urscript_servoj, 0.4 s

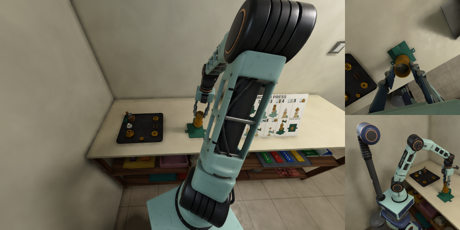R joints 47 22 16 107 -8 51 -170, 417 -256 984, 1 -1 -100, -60 -80 0, 47. Torso joints 359. Base. Head -22 45. Camera -4 104 1498, 66 -27 -71, -38 -93 0
servoj([0.8206, 0.3912, 0.2861, 1.8667, -0.1372, 0.8872, -2.9642])
rq_move(168)
set_torso([0.359])
set_base([0.000, 0.000, 0.0000])
set_head([-0.3845, 0.7838])

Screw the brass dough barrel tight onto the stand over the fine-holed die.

servoj([0.7899, 0.3954, 0.2502, 1.8687, -0.1247, 0.8774, -2.8113])
rq_move(190)
